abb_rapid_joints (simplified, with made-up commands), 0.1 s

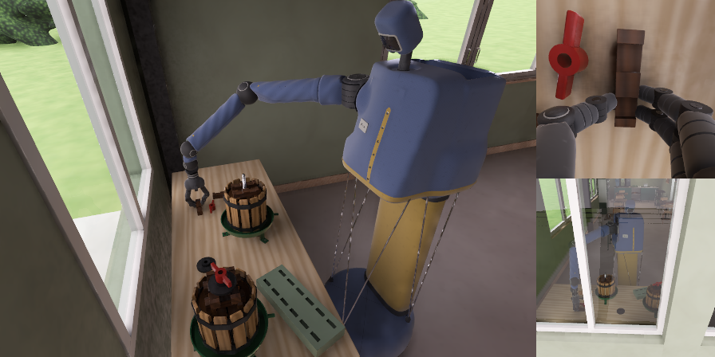R joints 84 49 -123 65 -54 12 115, 824 -614 31, 0 1 -100, 100 -7 0, 24, tips 0 -23 176, 15 23 178, -15 24 178. Torso joints 785. Base. Camera 890 893 1095, -27 -80 -54, -94 34 -4
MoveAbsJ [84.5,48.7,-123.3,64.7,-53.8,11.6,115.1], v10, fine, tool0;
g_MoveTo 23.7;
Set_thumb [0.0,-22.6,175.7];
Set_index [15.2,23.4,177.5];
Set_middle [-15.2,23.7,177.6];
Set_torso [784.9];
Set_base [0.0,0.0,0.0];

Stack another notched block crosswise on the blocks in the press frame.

MoveAbsJ [85.0,49.0,-123.2,65.4,-54.2,11.4,115.2], v30, fine, tool0;
g_MoveTo 8.7;
Set_thumb [0.0,4.5,163.3];
Set_index [15.2,1.9,169.7];
Set_middle [-15.2,3.9,169.9];
Set_base [0.0,0.1,0.0];
